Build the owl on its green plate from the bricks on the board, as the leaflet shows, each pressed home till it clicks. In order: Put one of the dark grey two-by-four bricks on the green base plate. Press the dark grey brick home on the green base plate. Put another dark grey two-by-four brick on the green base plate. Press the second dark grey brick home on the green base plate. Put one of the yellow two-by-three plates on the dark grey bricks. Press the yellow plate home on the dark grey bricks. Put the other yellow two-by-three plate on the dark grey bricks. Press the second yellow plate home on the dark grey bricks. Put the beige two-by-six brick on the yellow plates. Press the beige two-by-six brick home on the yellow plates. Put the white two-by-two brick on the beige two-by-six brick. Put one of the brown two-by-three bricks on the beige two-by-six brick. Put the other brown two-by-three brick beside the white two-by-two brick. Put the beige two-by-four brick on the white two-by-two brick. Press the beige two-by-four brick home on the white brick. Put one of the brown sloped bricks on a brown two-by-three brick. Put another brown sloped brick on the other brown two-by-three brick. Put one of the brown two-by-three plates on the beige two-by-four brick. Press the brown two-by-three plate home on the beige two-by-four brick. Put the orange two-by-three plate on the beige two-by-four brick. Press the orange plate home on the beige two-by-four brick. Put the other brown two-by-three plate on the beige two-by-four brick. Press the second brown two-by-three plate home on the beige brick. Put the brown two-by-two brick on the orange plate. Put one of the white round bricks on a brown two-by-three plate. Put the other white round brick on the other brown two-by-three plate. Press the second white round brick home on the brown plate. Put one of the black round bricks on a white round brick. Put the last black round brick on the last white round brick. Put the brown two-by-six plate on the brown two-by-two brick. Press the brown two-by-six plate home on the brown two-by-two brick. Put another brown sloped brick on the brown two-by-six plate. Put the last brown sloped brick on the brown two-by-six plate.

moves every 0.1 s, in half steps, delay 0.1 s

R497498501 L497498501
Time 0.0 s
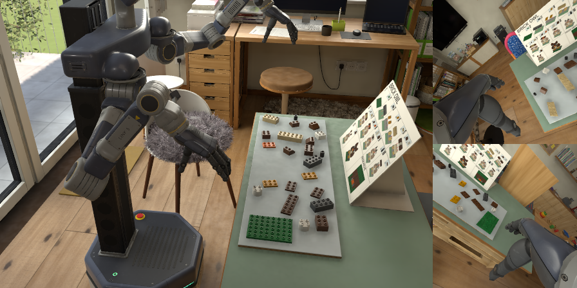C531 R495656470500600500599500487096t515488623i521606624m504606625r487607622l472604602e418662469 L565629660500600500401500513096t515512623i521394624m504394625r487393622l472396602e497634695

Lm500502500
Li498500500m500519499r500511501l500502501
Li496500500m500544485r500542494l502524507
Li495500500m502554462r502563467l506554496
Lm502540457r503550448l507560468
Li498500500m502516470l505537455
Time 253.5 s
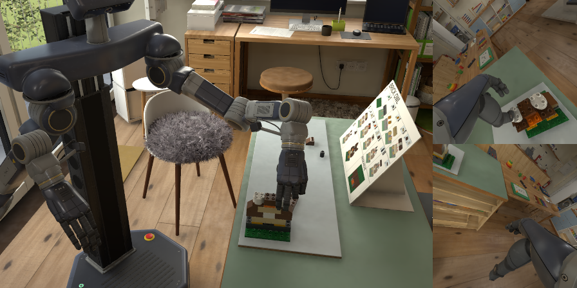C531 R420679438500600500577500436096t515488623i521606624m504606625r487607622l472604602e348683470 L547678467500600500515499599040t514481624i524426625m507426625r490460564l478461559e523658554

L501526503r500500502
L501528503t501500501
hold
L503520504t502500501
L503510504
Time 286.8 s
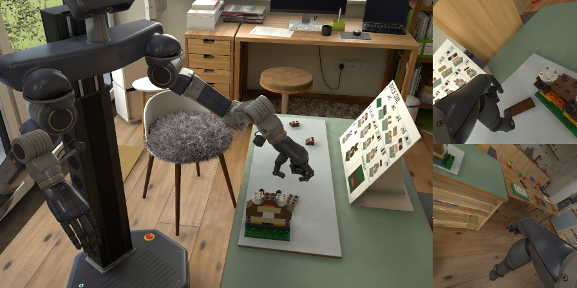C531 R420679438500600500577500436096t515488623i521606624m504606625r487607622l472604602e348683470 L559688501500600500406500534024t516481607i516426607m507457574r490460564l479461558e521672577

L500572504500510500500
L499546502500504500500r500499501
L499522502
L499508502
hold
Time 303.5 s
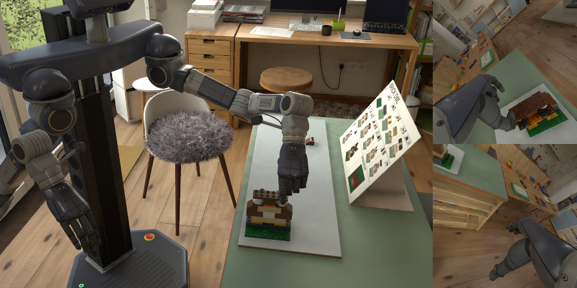C531 R420679438500600500577500436096t515488623i521606624m504606625r487607622l472604602e348683470 L547673468499600499515501599040t518490620i515411623m507457574r490459566l479461560e527652559

Lt499517501i501489499
Lt498507499
hold
hold
L500484504t500491501i500508501
L500470512500498500500t500489501i500512501
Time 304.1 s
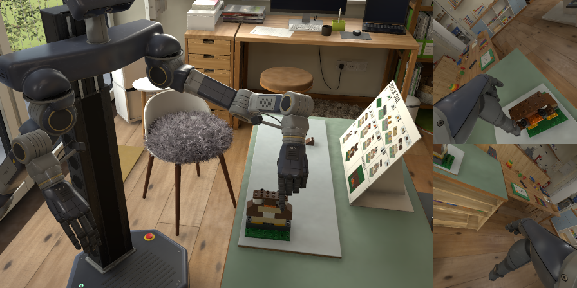C531 R420679438500600500577500436096t515488623i521606624m504606625r487607622l472604602e348683470 L547673468499600499515501599070t515512623i515396624m507457574r490459566l479461560e527652559

L506476538500492500500t500487500i500511500
L513490567500484500500t500488500i500506499e511516559
L521500594500476500500t500487500i500509499e509528583
L523506611500470500500t500486500i500511500
L524510617500466500500t500489500i500511500
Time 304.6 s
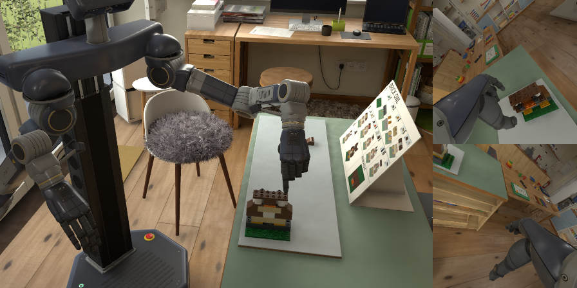C531 R420679437500600500577500436096t515488623i521606624m504606625r487607622l472604602e348683470 L550669482500600499503501600043t515492624i515412626m507457574r490459566l479461560e529655571

L526510618500464500500t500496500i500504500
L526510618502460501500t501484497i501517497m500500498r500500498l500500498
L524510617501458503500t500502500i500502500m499500500r500501500l500500501e472530583
L526510618502456501500t500487497i501516497m500500499r500500499l500500499
L526510618502456501500t499506501i499494501m500500501r500500501l500500501
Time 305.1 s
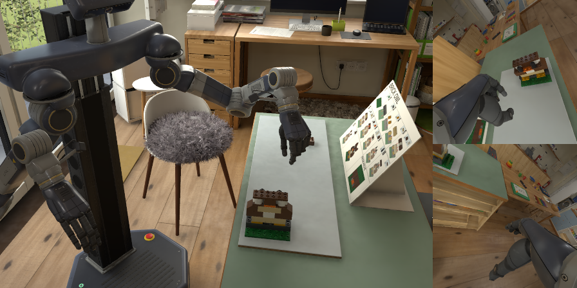C531 R420679438500600500577500436096t515488623i521606624m504606625r487607622l472604602e348683470 L557672514500600498467501594017t516476623i516430624m506457573r490460565l479461559e523666596

L524510617502454501500
L524512617502452501500
L524514617500452500500e455524552
L524516617501452498500e453522547
L524520617503452499500e454522536
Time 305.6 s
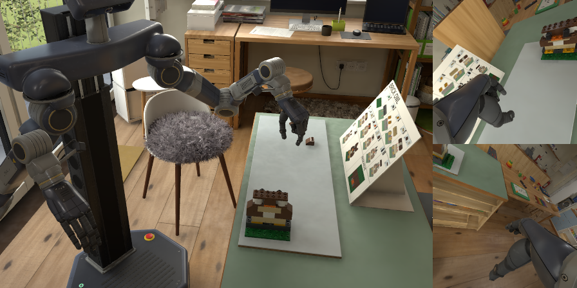C531 R420679438500600500577500436096t515488623i521606624m504606625r487607622l472604602e348683470 L565675547500600498429501570026t515482624i515425625m506457574r490460566l479461560e510675613

L525524615502452501500e456520530
L526526613502452501500
L525526615502454501500
L523526614502456501500
L523526614501456498500
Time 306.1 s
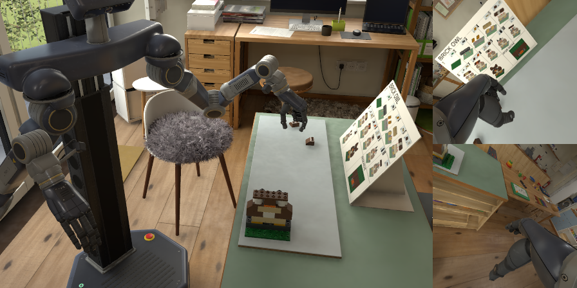C531 R420679438500600500577500436096t515488623i521606624m504606625r487607622l472604602e348683470 L572682579500600499405500531026t515482624i515424625m506457574r490460566l479461560e498681621

L523526614501458498500e471506516
L523526614502460501500e479500518
L525526615502462501500e486498513
L524526612501464498500e490498510
L522526604501470498500e491496511
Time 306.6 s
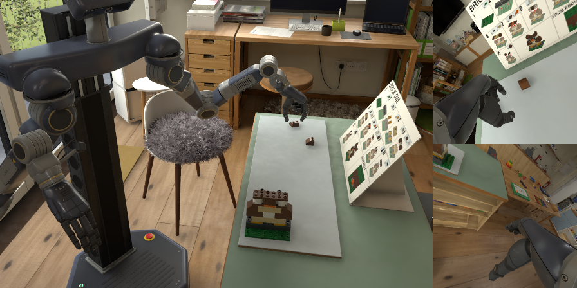C531 R420679438500600500577500436096t515488623i521606624m504606625r487607622l472604602e348683470 L579690611500600499400500491026t515482624i515424625m506457574r490460566l479461560e491683624

L520526591503476499500e497494510
L513524562503484499500
L505522532501490498500
L500514512
L498504503
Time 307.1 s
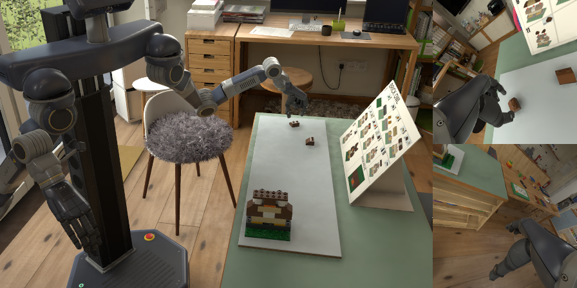C531 R420679438500600500577500436096t515488623i521606624m504606625r487607622l472604602e348683470 L584697632500600500404500471026t515482624i515424625m506457574r490460566l479461560e489682626

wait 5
L498498499
hold
hold
hold
L496518500
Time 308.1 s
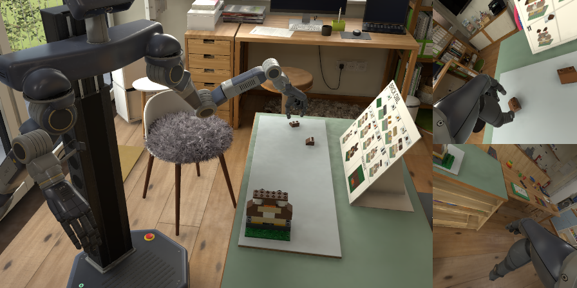C531 R420679438500600500577500436096t515488623i521606624m504606625r487607622l472604602e348683470 L584698632500600500404500471026t515482624i515424625m506457574r490460566l479461560e489682626

L495536502
L496536503499500502500
L497526501
L498514499
hold
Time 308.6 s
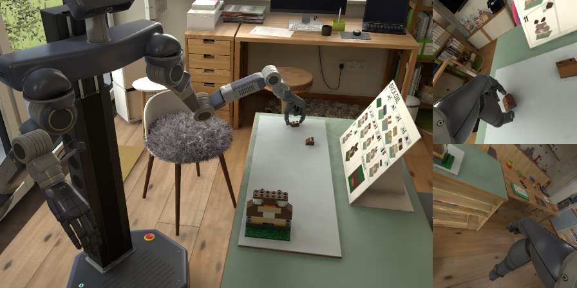C531 R420679438500600500577500436096t515488623i521606624m504606625r487607622l472604602e348683470 L583706632500600500404499471026t515482624i515424625m506457574r490460566l479461560e487685624

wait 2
Lt500494500i500505500
hold
Li500505500
Lt500496500i500505500
Lt500496500i500505500
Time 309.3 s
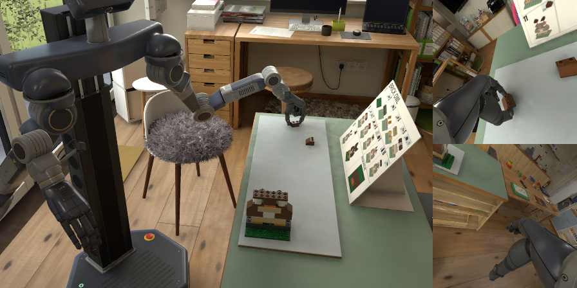C531 R420679438500600500577500436096t515488623i521606624m504606625r487607622l472604602e348683470 L583706632500600500404500471019t515476624i515429625m506457574r490460566l479461560e487686624

Li500505500
Li500504499
Lt501491497i501510497m500500498r500500498l500500498
Lt501484495i502516495m500500497r500500497l501500497
Lt501483495m500500497r500500497
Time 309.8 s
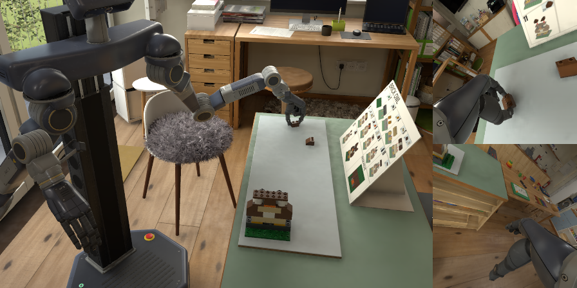C531 R420679438500600500577500436096t515488623i521606624m504606625r487607622l472604602e348683470 L583706632500600500404500471015t515475624i515433625m506457573r490460565l479461559e487686624

L498488499i502516496m500500497r500500497l501499497
L497468498i503516496m500500497r500500497
L491454479500508500500m500500497r500500497l500500498
L481452448500518500500m500500497r500500497l500500498e502492508
L472456420500524500500e497500501
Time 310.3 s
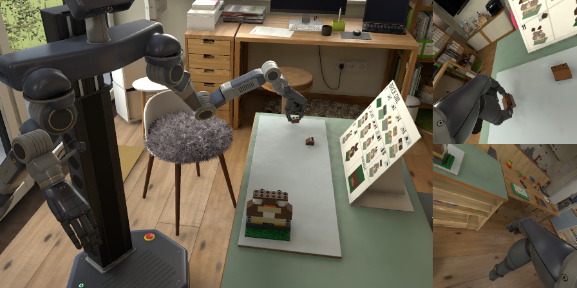C531 R420679438500600500577500436096t515488623i521606624m504606625r487607622l472604602e348683470 L582699628500600500403500475014t515474624i516433625m507457568r490460560l479460555e488684624

L463464399500530500500t502484496m500500497r500499497l500499498e498508492
L461472386500536500500e500510488
L461476382500542500500e505508487
L460478383499544502500m500499498r499499499l500499499e510504487
L460478383497546501500e516500488
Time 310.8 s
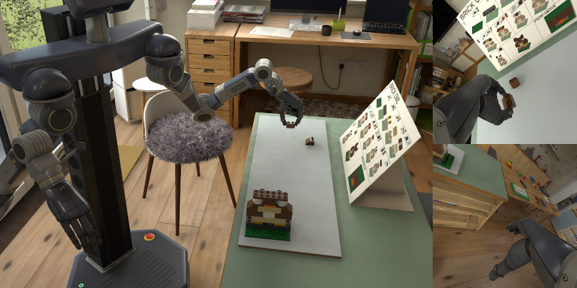C531 R420679438500600500577500436096t515488623i521606624m504606625r487607622l472604602e348683470 L572691599500600501400500508014t515474624i516433625m507457565r490459557l479459552e488686623

L460478383497548501500e522496489
L460478383499550502500m500499499r500499499e530490487
L460476383500550500500e537486484
L460478383500550500500e542484482
L460478383499552502500e549480477
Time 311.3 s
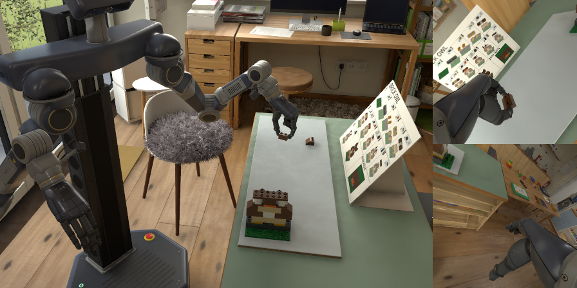C531 R420679438500600500577500436096t515488623i521606624m504606625r487607622l472604602e348683470 L561685566500600501415500552015t515474624i516433625m507455562r490458556l478458551e494684619

L462476384497552501500e552476472
L462476384497550501500
L462478384498550499500
L460478383498550499500
L459476385499548502500
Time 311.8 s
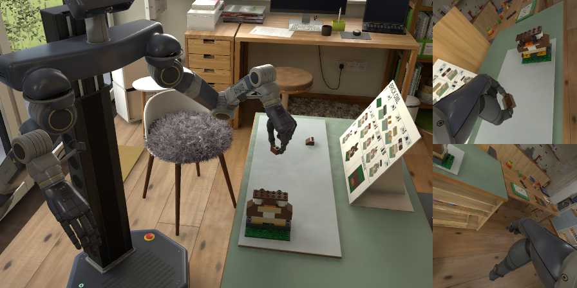C531 R420679438500600500577500436096t515488623i521606624m504606625r487607622l472604602e348683470 L551679533500600501450500587015t515474624i516433625m507455562r490458556l478458551e509677610

L461476386499546502500e554460436
L462478384498544499500t503484496r500499500e548458431
L462478384498542499500
L460480383498540499500
L461484389497536501500
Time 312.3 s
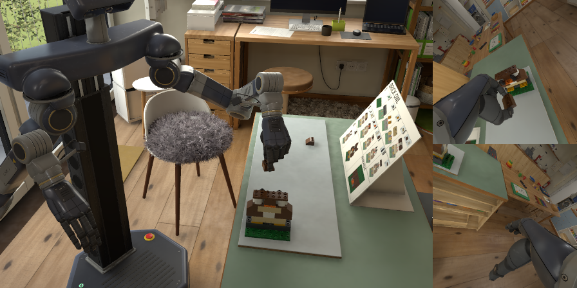C531 R420679438500600500577500436096t515488623i521606624m504606625r487607622l472604602e348683470 L540672500500600501491499600015t516474624i516433625m507455562r490457556l478458551e524666590

L463488394497530501500
L470496414498522499500e506472432
L482508446498514499500
L491510475498506499500
L497506494
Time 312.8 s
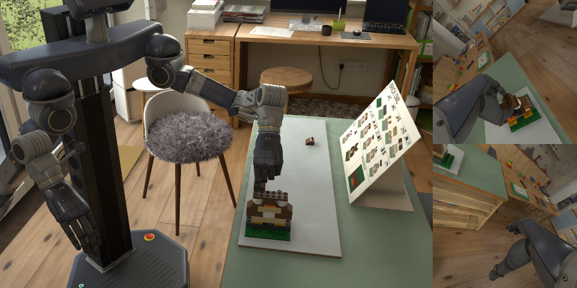C531 R420679437500600500577500436096t515488623i521606624m504606625r487607622l472604602e348683470 L532672477500600501514499599015t516474624i516433625m507455562r490457556l478458551e527658569

hold
L501500503
hold
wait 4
L500500504
hold
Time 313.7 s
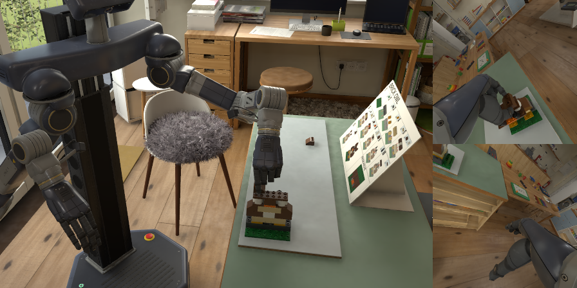C531 R420679438500600500577500436096t515488623i521606624m504606625r487607622l472604602e348683470 L532672477500600500514500599015t516474624i516433625m507455562r490457556l478458551e527658568

L500498504
hold
hold
L498502499500502500500
L498506499500504500500
L498508499
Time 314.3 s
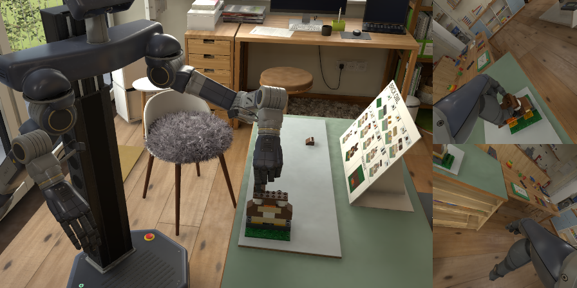C531 R420679438500600500577500436096t515488623i521606624m504606625r487607622l472604602e348683470 L532673477500600500515500599015t516474624i516433625m507455562r490457556l478458551e527659568

L497508501
L499506502
L501504503
L499502502
L499502502
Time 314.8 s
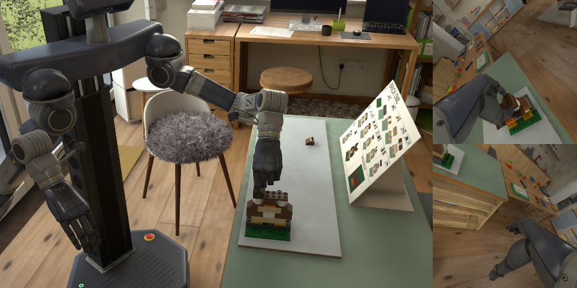C531 R420679438500600500577500436096t515488623i521606624m504606625r487607622l472604602e348683470 L532675477500600500516500599015t516474624i516433625m507455562r490457556l478458551e526660568

hold
hold
hold
L499506502t501480494i502520493
L499512502t501478494i503521493
L499514502i503522493
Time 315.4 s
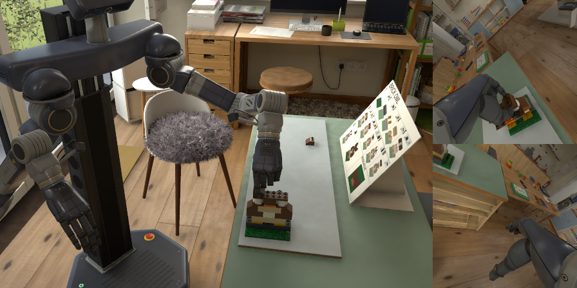C531 R420679438500600500577500436096t515488623i521606624m504606625r487607622l472604602e348683470 L532675477500600500516500599015t516474624i515433625m507455562r490457556l478458551e526660569

L501518503i503521493
L501520503
L501520503
hold
hold
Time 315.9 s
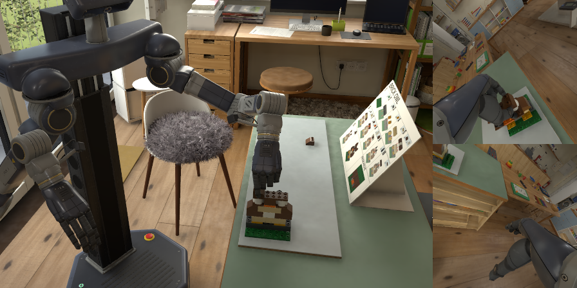C531 R420679438500600500577500436096t515488623i521606624m504606625r487607622l472604602e348683470 L532676477501600499516501599015t515474624i515434625m507455562r490457556l478458551e526661569

L501512503
L501506503
L501504503
L501502503
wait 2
L501502503t501488497i502511497
L501500503t500500499i500501500
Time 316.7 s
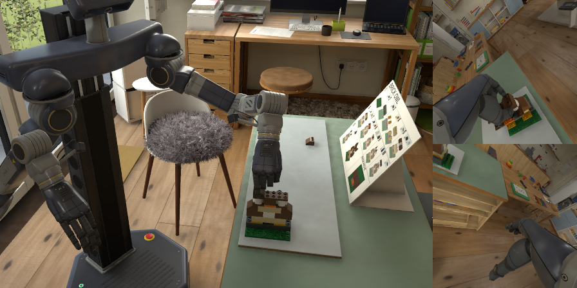C531 R420679438500600500577500436096t515488623i521606624m504606625r487607622l472604602e348683470 L532676477500600500516500599015t515474624i515434625m507455562r490457556l478458551e526661568

Lt500502500i500499500
L501496503t500503500i500498500
L500480504t500503500i500497500
L501462510t500505500i500494500m500501503r500501502l500501501
L514460533i500494500m500501506r500500504l500501504
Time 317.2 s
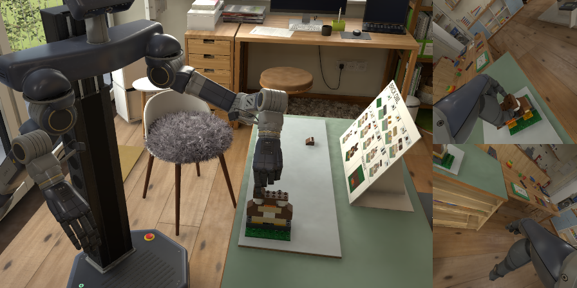C531 R420679437500600500577500436096t515488623i521606624m504606625r487607622l472604602e348683470 L532673477500600500516500599021t515478624i515430625m507455562r490457556l478458551e526660568

L529468562499500497500i500496500r500501504l500501503e511490543
L543486591499500497500m500500506l501502503e507504566
L552502607499500497500m500500506r500503504l501502503e498518577
L557514612500500496500r500502504l501501503e488526578
L557520612500500496500e483524575
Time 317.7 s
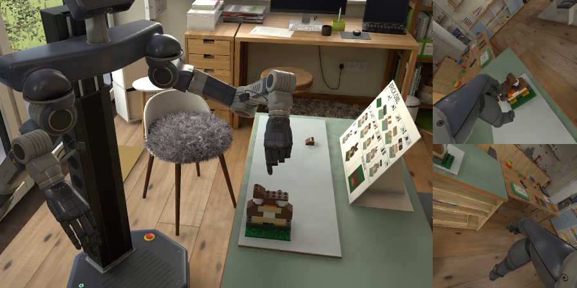C531 R420679438500600500577500436096t515488623i521606624m504606625r487607622l472604602e348683470 L543669499503600499516500599026t515482624i515425625m507456572r490460562l479461557e528660582

L553526610500500496500m500500501r500500502l500500502e478524572
L553528610498500495500r500500502e475524566
L553528610499500493500e473520561
L554530608501500494500e474514554
L554530608500500496500e475510548
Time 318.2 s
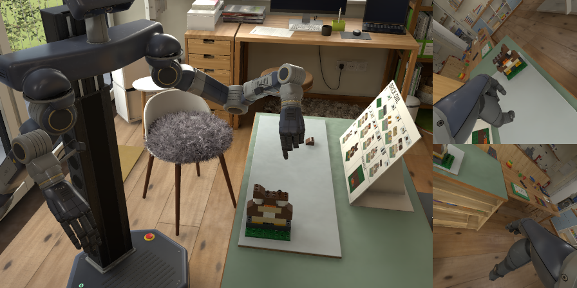C531 R420679438500600500577500436096t515488623i521606624m504606625r487607622l472604602e348683470 L559677529509600498515500599026t515482624i515425625m507456574r490460566l478462559e521667602

L554530608500500496500e477508545
L553530610499500493500e479502541
L551528609499500493500e482498536
L551528609501500494500e488492530
L554528608501500494500e494484527
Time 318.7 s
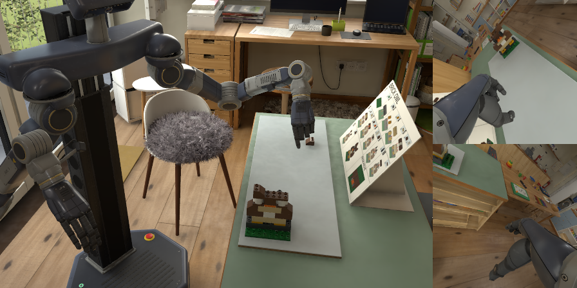C531 R420679438500600500577500436096t515488623i521606624m504606625r487607622l472604602e348683470 L574685559514599497516501599026t515482624i515425625m507456574r490460566l478462559e514669614

L554528608500500496500e501478523
L552528607500500496500e505474519
L549528601500500496500e510470510
L544528589500500496500e515464506
L530528561
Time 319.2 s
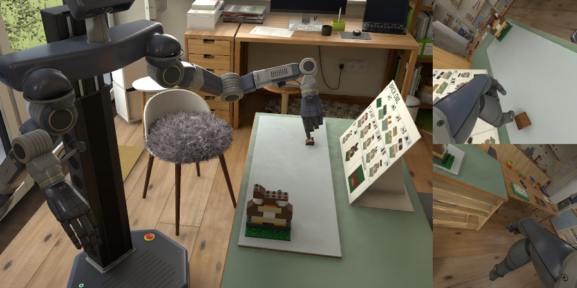C531 R420679438500600500577500436096t515488623i521606624m504606625r487607622l472604602e348683470 L589694589517598496516501599026t515482624i515425625m507456574r490460566l478462559e515662620

L515524534502500497500
L505512512
L499504502
L497500501
hold
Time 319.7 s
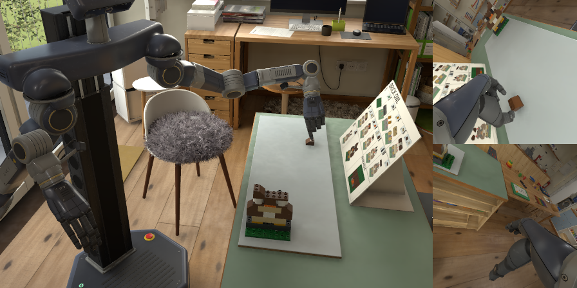C531 R420679438500600500577500436096t515488623i521606624m504606625r487607622l472604602e348683470 L593698595519598497516500599026t515482624i515425625m507456574r490460566l478462559e517659620

hold
hold
L498498499
hold
L497498496
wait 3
L497516498
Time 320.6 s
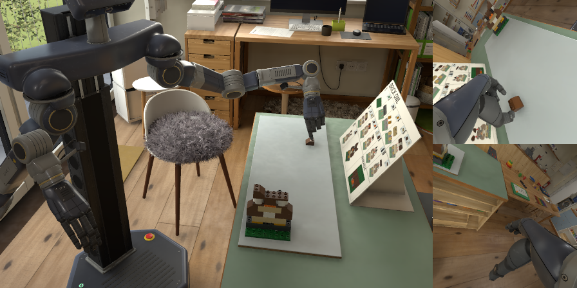C531 R420679438500600500577500436096t515488623i521606624m504606625r487607622l472604602e348683470 L593698595519598497516500599026t515482624i515425625m507456574r490460566l478462559e516659620

L497534498
L498536499
L497526501500498500500
L497512501
L497502501
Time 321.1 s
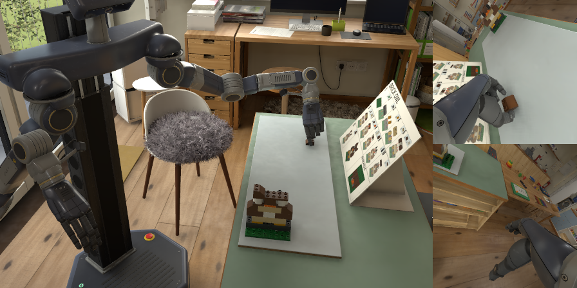C531 R420679438500600500577500436096t515488623i521606624m504606625r487607622l472604602e348683470 L592706595519598497515500599026t515482624i515425625m507456574r490460566l478462559e516662618

hold
hold
Lt499496500i500504500
hold
Lt500496500i500504500
Lt500497500i500504500
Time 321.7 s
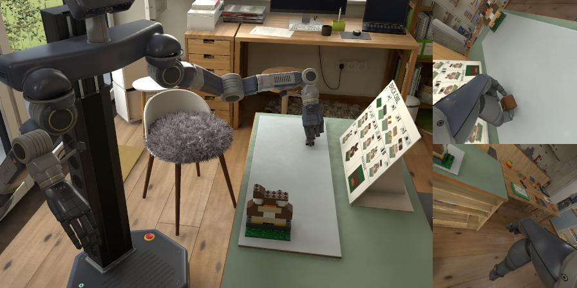C531 R420679438500600500577500436096t515488623i521606624m504606625r487607622l472604602e348683470 L592706595519598497515500599021t515478624i515428625m507456574r490460566l478462559e515662618

Lt500497500i500504500
Lt500497500i500504500
Lt500497500i500504500
Lt500499500i500502500
Lt501492498i501508498m500500499r500499498l500499499
Lt501486497i502514496m500500497r500500497l501499497
L497496501t501484496i502516495r500500497
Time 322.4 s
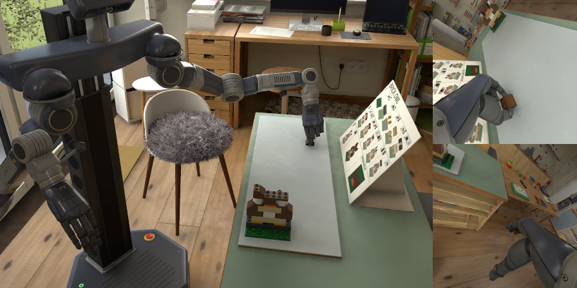C531 R420679438500600500577500436096t515488623i521606624m504606625r487607622l472604602e348683470 L592706595519598497515500599016t515475624i515432625m507456573r490460565l478461558e515662618

L498478499t501483496i502516496m500500497r500500497l501499497
L495460493m500500497r500500497
L485450469m500500497r500500497l500500498
L476448441i503517495m500500497r500500497l500500498
L467452415e491518495
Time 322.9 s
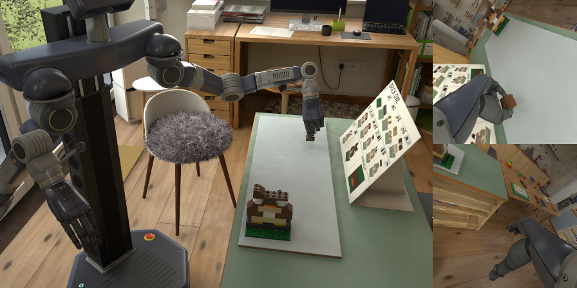C531 R420679438500600500577500436096t515488623i521606624m504606625r487607622l472604602e348683470 L591697590519598497515500599015t515474624i515433625m507456568r490460560l479460554e515662619

L461458398m500500497r500499497l500499498e494520490
L458462391e499520481
L458466391m500500497l500499498e505516475
L458468391m500499498r499499499e509510471
L458468391e514506467
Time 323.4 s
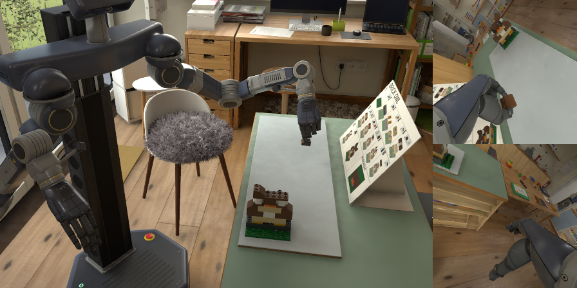C531 R420679438500600500577500436096t515488623i521606624m504606625r487607622l472604602e348683470 L580687561519598498515499599015t515474624i515433625m507456564r490459557l478459551e514667616

L458466391e519500462
L458466391m500500499r500498499e522496460
L458466394e524490456
L458466394e527486451
L458466391e529480445
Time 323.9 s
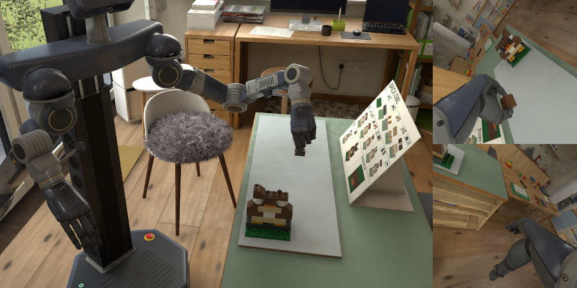C531 R420679438500600500577500436096t515488623i521606624m504606625r487607622l472604602e348683470 L569678531519598498515500599015t515474624i515433625m507455562r490457556l478459551e520667605

L458466391e527478439
L458466394e525474436
L459468392e523470430
L458472391e519470426
L458478391e513472424
